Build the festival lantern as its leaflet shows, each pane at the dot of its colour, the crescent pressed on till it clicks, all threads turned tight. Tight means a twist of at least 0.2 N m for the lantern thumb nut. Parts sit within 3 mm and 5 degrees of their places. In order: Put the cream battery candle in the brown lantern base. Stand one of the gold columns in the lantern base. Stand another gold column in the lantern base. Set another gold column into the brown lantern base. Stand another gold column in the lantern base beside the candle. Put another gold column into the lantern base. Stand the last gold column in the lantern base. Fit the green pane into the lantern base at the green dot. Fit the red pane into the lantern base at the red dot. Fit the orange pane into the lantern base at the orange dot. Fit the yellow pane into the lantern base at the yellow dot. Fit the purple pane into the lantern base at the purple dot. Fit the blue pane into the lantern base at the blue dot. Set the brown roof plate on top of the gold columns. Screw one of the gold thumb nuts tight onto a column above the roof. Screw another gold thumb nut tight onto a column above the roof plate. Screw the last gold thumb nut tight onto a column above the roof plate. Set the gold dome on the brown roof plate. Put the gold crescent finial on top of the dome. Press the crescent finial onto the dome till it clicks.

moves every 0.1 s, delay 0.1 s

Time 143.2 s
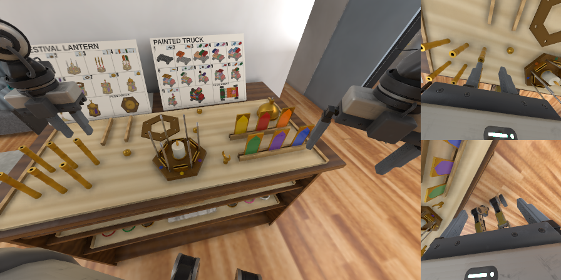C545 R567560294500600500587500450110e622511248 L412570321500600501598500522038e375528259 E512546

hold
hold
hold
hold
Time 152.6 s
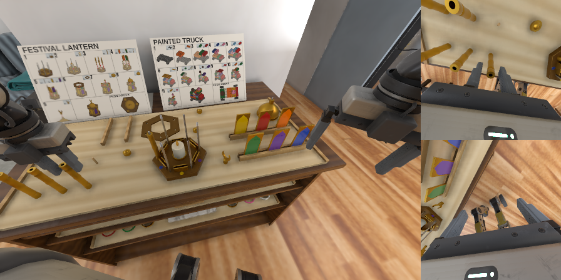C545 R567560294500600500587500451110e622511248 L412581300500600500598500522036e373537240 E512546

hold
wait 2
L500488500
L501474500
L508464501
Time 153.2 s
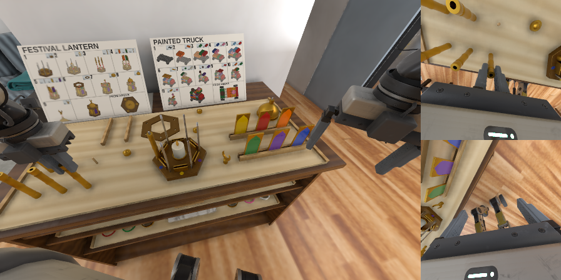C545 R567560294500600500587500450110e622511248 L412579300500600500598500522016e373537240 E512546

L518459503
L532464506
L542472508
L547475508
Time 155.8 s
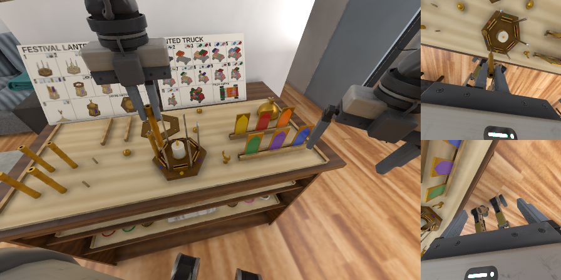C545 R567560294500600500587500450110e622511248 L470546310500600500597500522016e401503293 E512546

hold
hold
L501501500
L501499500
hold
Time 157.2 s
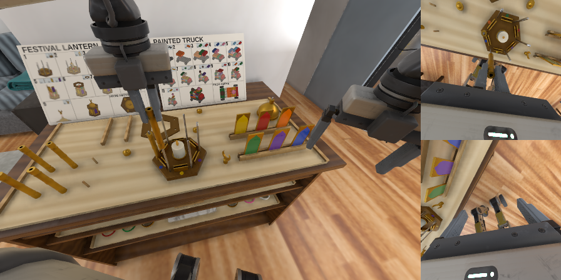C545 R567560294500600500587500450110e622511248 L471549310500600500597500522016e401503293 E512546

L500536500
L500541500e496514503
L500542500e497513503
L500538499e500513504
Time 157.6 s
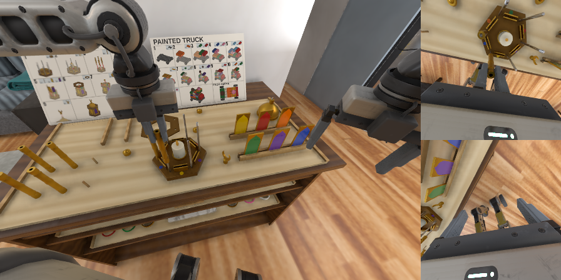C545 R567560294500600500587500451110e622511248 L471566310500600500597500522016e400509295 E512546

L500527499
L500516500
L500507500
hold
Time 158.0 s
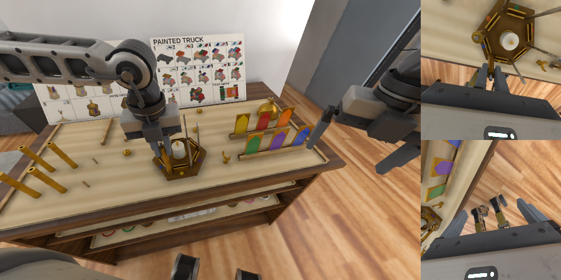C545 R567560294500600500587500451110e622511248 L471576310500600500597500522016e400514296 E512546

hold
L500500500500500499514
hold
hold
hold
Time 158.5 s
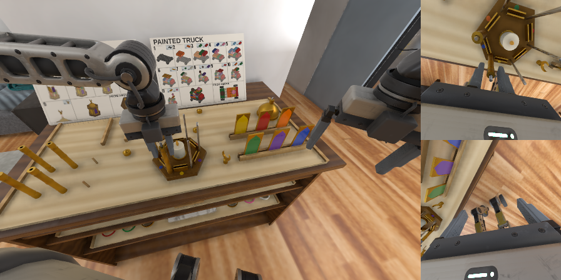C545 R567560294500600500587500450110e622511248 L471576310500600500597500522030e400514296 E512546

hold
hold
hold
L500488500
L500475500
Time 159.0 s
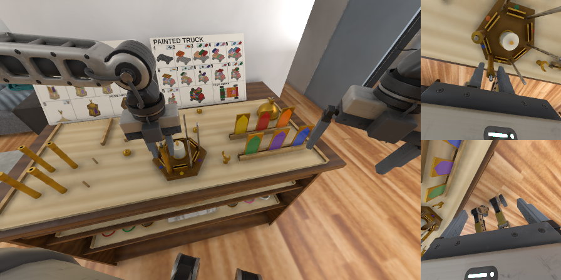C545 R567560294500600500587500450110e622511248 L471576310500600500597500522030e400514296 E512546

L500463500
L498456501
L487457501e493486488
L473466502e484493481
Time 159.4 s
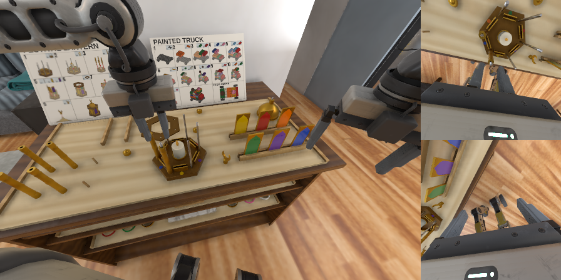C545 R567560294500600500587500450110e622511248 L470559310501600500597499522030e399509294 E512546

L461485504e474507475
L453503505499500501503
L450511505
L451513504500500500500
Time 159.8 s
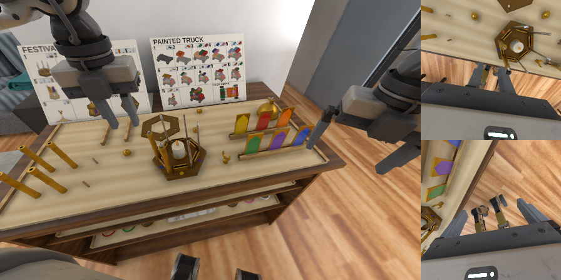C545 R567560294500600500587500451110e622511248 L454553311500600500597500522033e389511284 E512546

L451514504
L451514504
L451513505
L451513505500500501503
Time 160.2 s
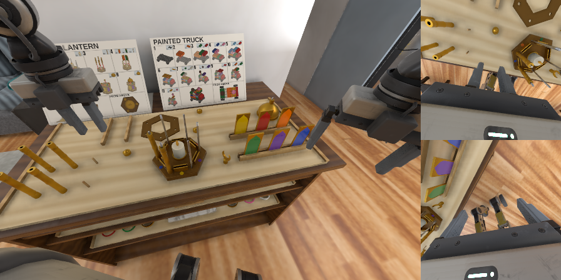C545 R567560294500600500587500450110e622511248 L430560313501600499597499522033e378522268 E512546

L451513505
L451513504
L451513504
L453513505e498511481
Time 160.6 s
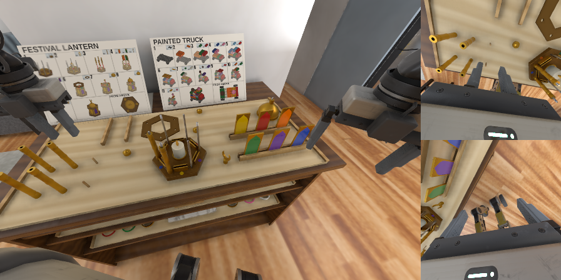C545 R567560294500600500587500450110e622511248 L408566315501600499597500522036e374529256 E512546

L460511504e498508487
L470508503e499505491
L484504502e500503497
hold
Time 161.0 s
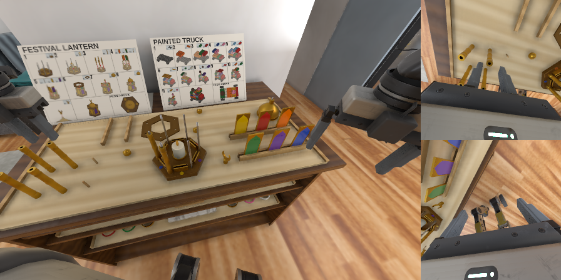C545 R567560294500600500587500450110e622511248 L392570316501600499597500522036e373533249 E512546

hold
hold
L500500500
L500502500
L500511500
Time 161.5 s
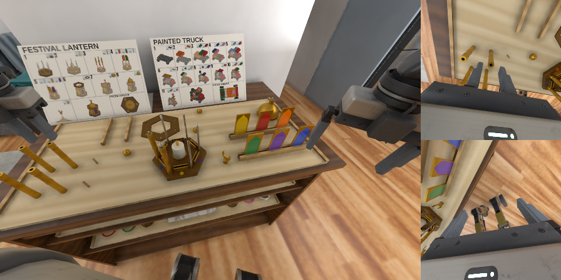C545 R567560294500600500587500450110e622511248 L391570317500600499598500522036e373533249 E512546

L500520500
L500523500
L501521500501500500500
L501512500
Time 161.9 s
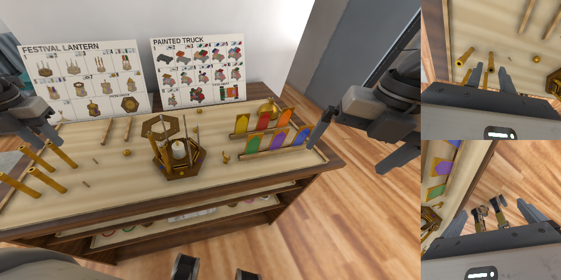C545 R567560294500600500587500451110e622511248 L391578317500600499597500522036e373534248 E512546

L500504500
hold
L500500500500500500474
hold
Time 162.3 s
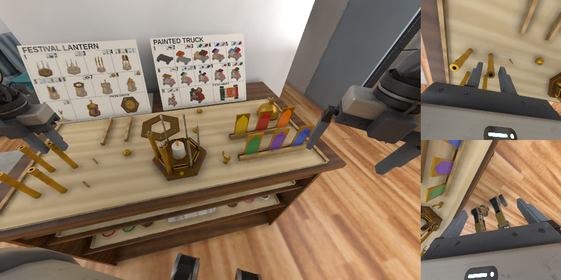C545 R567560294500600500587500451110e622511248 L392581317500600500597500522036e373534247 E512546

hold
hold
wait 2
L500489500
L501477500
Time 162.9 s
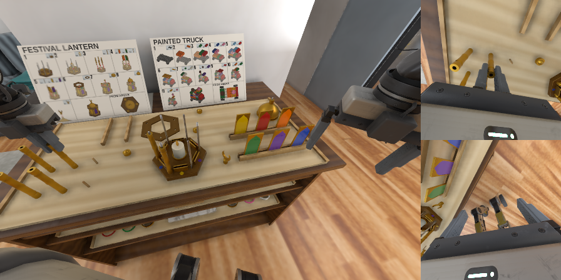C545 R567560294500600500587500450110e622511248 L392581317500600500597500522016e373534247 E512546

L506466502
L513461504
L526467508
L538477511
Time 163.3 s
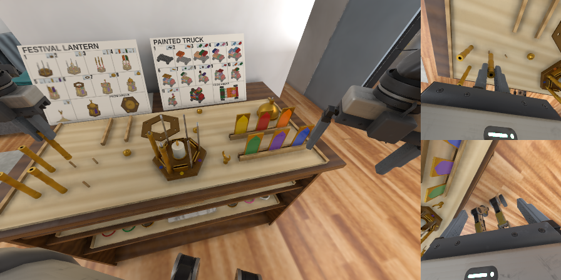C545 R567560294500600500587500450110e622511248 L394568317500600500597500522016e374532251 E512546

L544481512
L545481512
L545482512
L544482513e516479533
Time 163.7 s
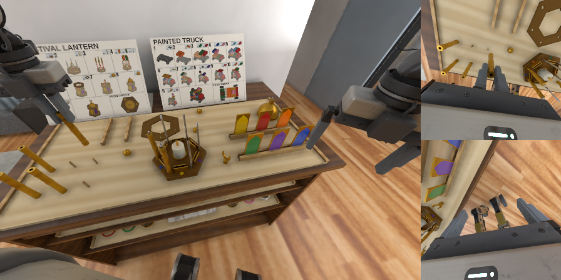C545 R567560294500600500587500450110e622511248 L413558323500600500597500522016e377525264 E512546

L544482513e518476531
L544481513
L544481512
L544482512
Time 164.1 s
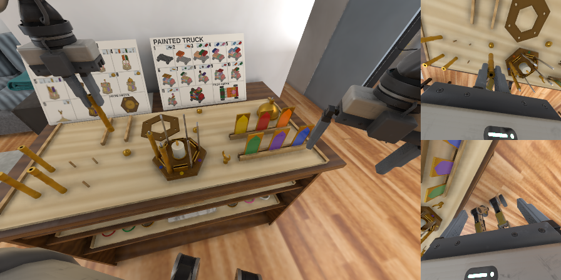C545 R567560294500600500587500450110e622511248 L432550328500600500597500522016e385515279 E512546

L544482513
L544482513
L544484513
L540489511
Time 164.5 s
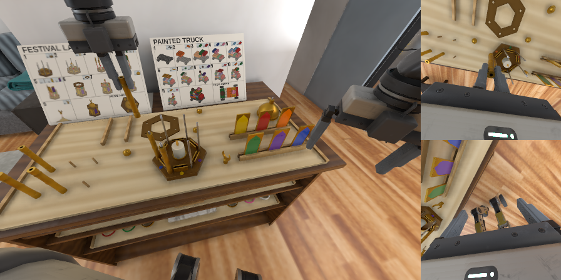C545 R567560294500600500587500450110e622511248 L452542334500600500597500522016e398507291 E512546

L526502507e518493511
L511512503
L502510501
hold
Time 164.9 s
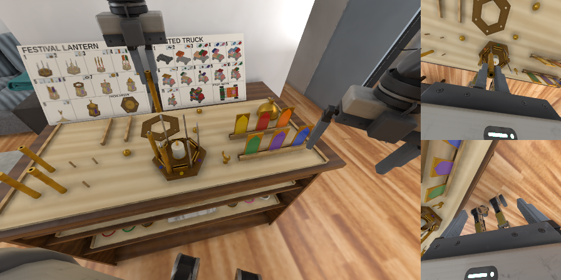C545 R567560294500600500587500451110e622511248 L464542338500600500597500522016e406503298 E512546

hold
hold
L500503500
L500507500
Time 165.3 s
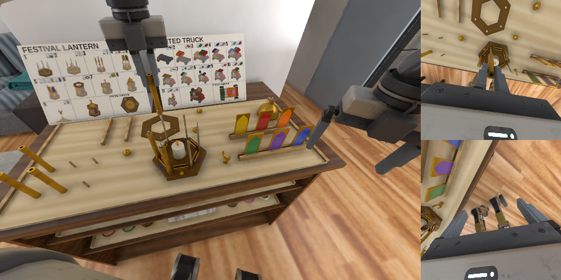C545 R567560294500600500587500450110e622511248 L464543338500600500597500522016e406504298 E512546

L500509500
L499508500
L499508499
L500508499
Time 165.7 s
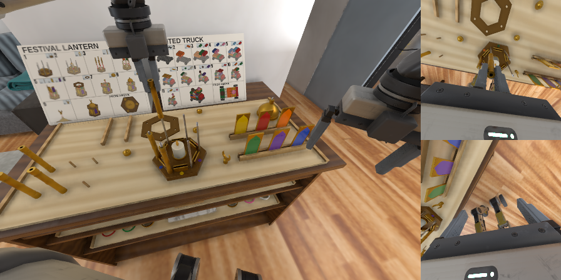C545 R567560294500600500587500450110e622511248 L464546338500600500597500522016e406505298 E512546

hold
hold
hold
L501502501
L501500501
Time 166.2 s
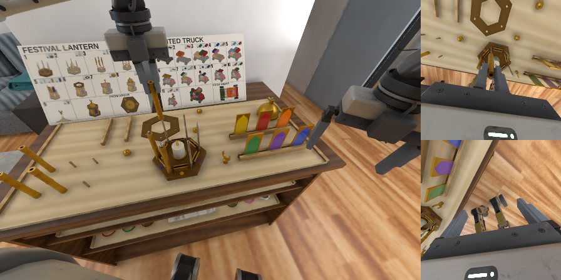C545 R567560294500600500587500450110e622511248 L464547338500600501597500522016e405506298 E512546

hold
hold
L500501499
L500503500
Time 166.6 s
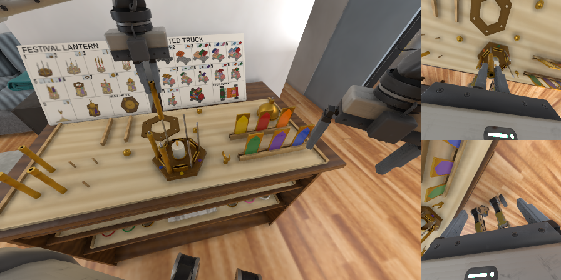C545 R567560294500600500587500450110e622511248 L464548338500600500597500522016e406506298 E512546

hold
L500501500
hold
hold
L500512500
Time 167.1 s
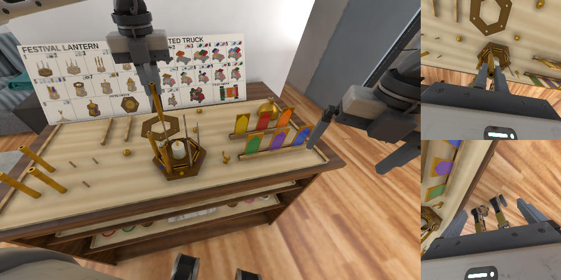C545 R567560294500600500587500450110e622511248 L464549338500600500597500522016e405506298 E512546

L500526500
L500536500
L500541500e496513501
L500541500e497512501
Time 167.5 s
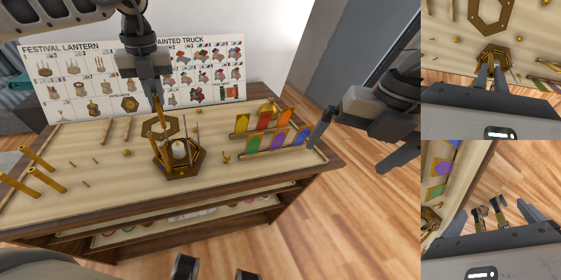C545 R567560294500600500587500451110e622511248 L464559338500600500597500522016e404511298 E512546

L500537500
L500527499
L500516499
L500507500
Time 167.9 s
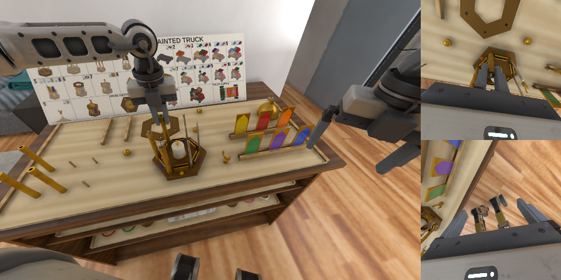C545 R567560294500600500587500450110e622511248 L464574338500600500597500522016e403516299 E512546

L500502500
hold
hold
L500501500500500500514
hold
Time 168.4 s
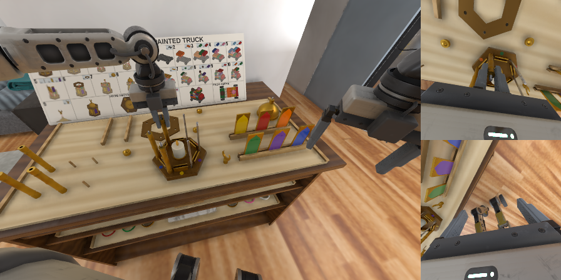C545 R567560294500600500587500450110e622511248 L464576338500600500597500522016e403516299 E512546

hold
hold
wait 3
L500488500
L500475500
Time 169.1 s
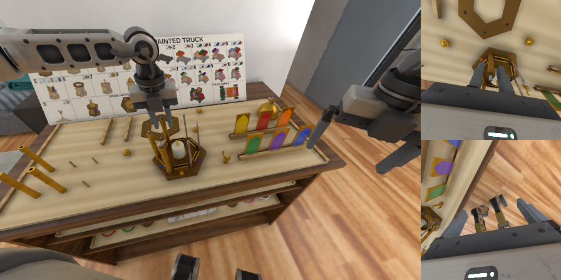C545 R567560294500600500587500451110e622511248 L464576337500600500597500522030e403517299 E512546

L500462500
L498455499
L488457493e493484490
L477466486e483489483
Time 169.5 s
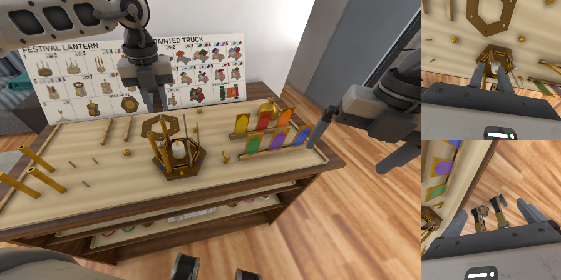C545 R567560294500600500587500450110e622511248 L463559337500600500598500522030e403512298 E512546

L466485480
L460503476500500500503
L458511474
L457513474
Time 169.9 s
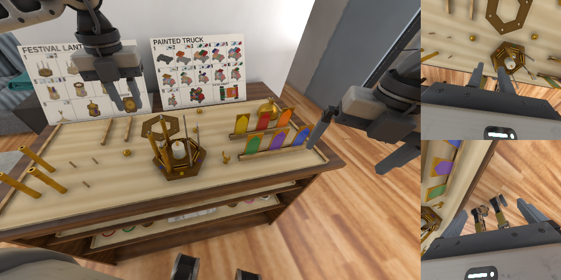C545 R567560294500600500587500450110e622511248 L450554329500600501598500522033e392512288 E512546

L457513475
L458513475
L458513474
L458514474499500500503
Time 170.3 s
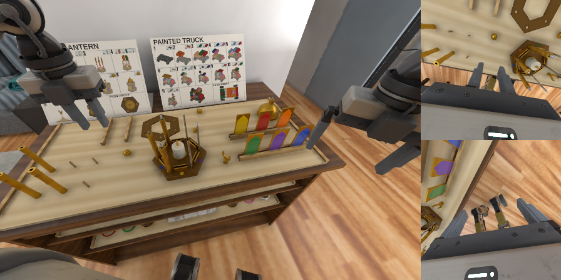C545 R567560294500600500587500450110e622511248 L429560316500600501598499522033e379522270 E512546

L458514475
L457513475e492525454
L458513474
L460513475e499515454
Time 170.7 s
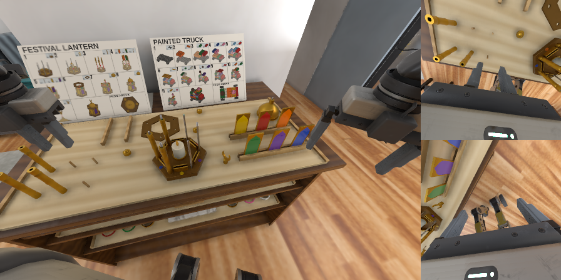C545 R567560294500600500587500450110e622511248 L410566304501600500597499522036e373532249 E512546

L466511479e501502460
L474507484e502496470
L486504492e501496483
L495501498
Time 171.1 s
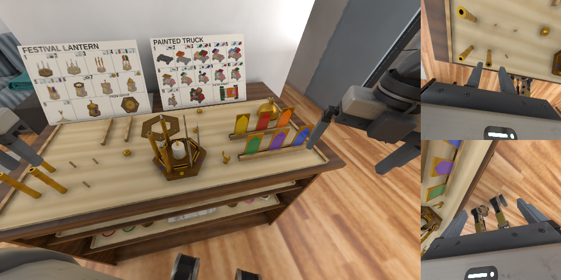C545 R567560294500600500587500451110e622511248 L397570296501600500597499522036e374536231 E512546

hold
hold
L501511500
L500521500e501493495
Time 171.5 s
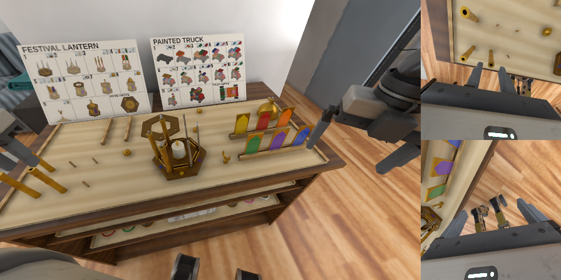C545 R567560294500600500587500450110e622511248 L396571296500600500597500522036e374535230 E512546

L499524500e501492495
L500521501
L500513501
hold
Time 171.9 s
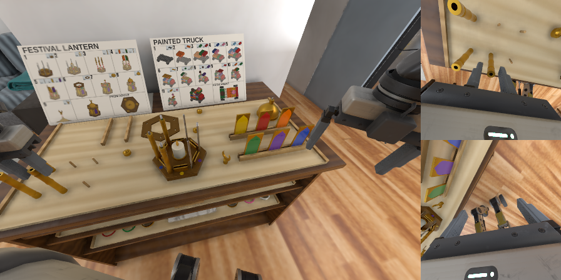C545 R567560294500600500587500451110e622511248 L396581296500600500597500522036e374533228 E512546

hold
L500499500500500501474
hold
L500500500500500500500
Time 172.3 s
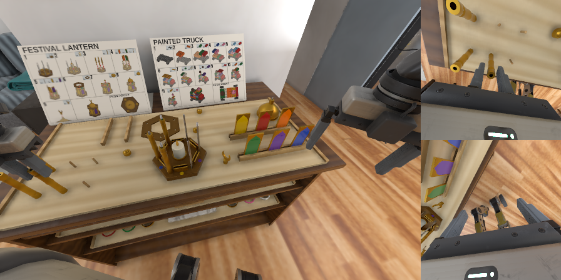C545 R567560294500600500587500450110e622511248 L396581296500600500597500522015e374533228 E512546

hold
hold
hold
L500488500
L501475500
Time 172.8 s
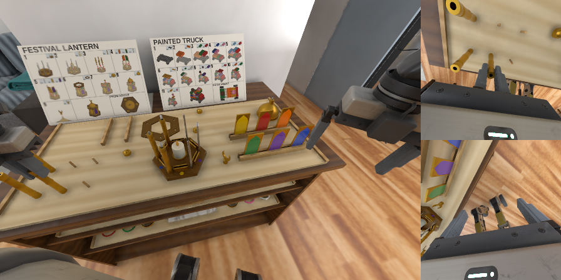C545 R567560294500600500587500450110e622511248 L396581296500600500597500522016e374533228 E512546

L505463501
L512456502e497488517
L528462505e497485526
L542474508
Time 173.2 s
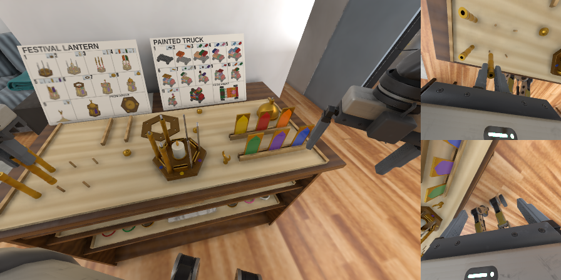C545 R567560294500600500587500450110e622511248 L399566297500600500597500522016e373531232 E512546

L548481510
L549484509
L550485509
L550485509
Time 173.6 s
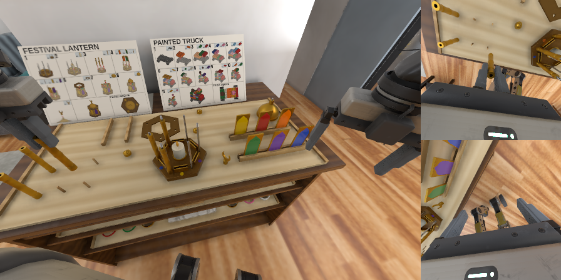C545 R567561294500600500587500450110e622512248 L419557300499600500597501522016e373527251 E512546

L550485510
L550485510
L550484509
L550484509e533481545
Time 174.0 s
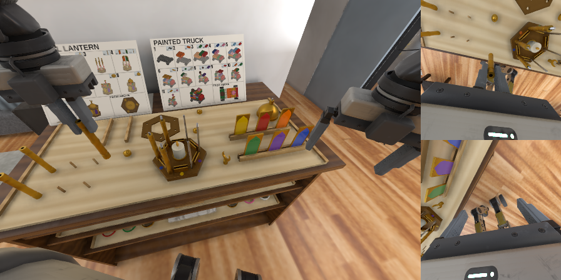C545 R567561294500600500587500450110e622512248 L441550305499600500597501522016e382524276 E512546

L550485509e534472536
L550484509e535467529
L550484509e538466524
L549486510e540470521
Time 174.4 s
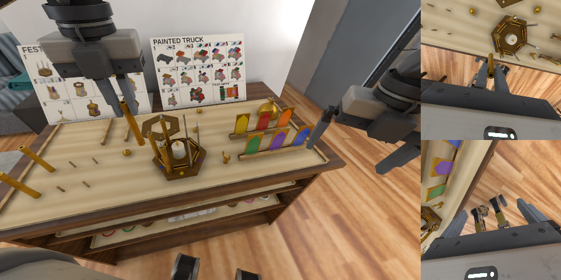C545 R567560294500600500587500450110e622511248 L463542309499600500597501522016e397512293 E512546

L547494510e541480520
L543503508e536489517
L527514505
L510519502
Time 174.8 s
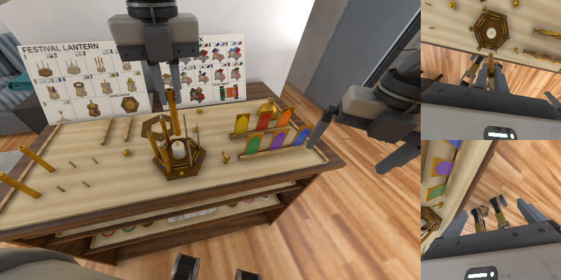C545 R567560294500600500587500450110e622511248 L482539312499600500597501522016e415502302 E512546

L501513500
L499504500
L500500500
hold
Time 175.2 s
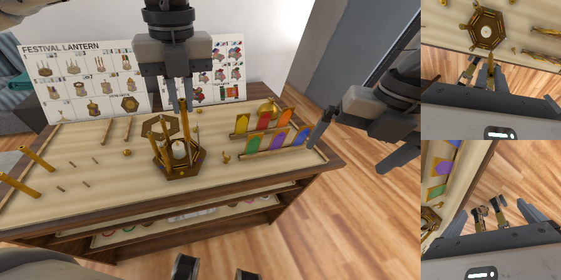C545 R567560294500600500587500451110e622511248 L487545313500600500597500522016e417504304 E512546

L500500500
L500504501
L500507502
L500510501499500500500
L500513500
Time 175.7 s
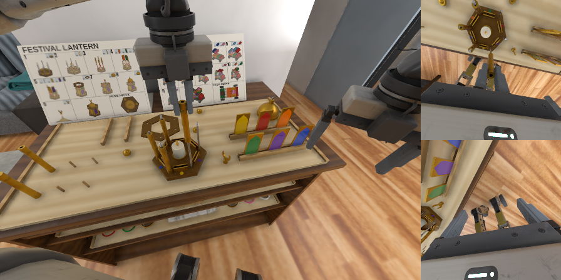C545 R567560294500600500587500450110e622511248 L487546314500600500597500522016e417505304 E512546

L499521500
L499530500
L500537500
L500539500
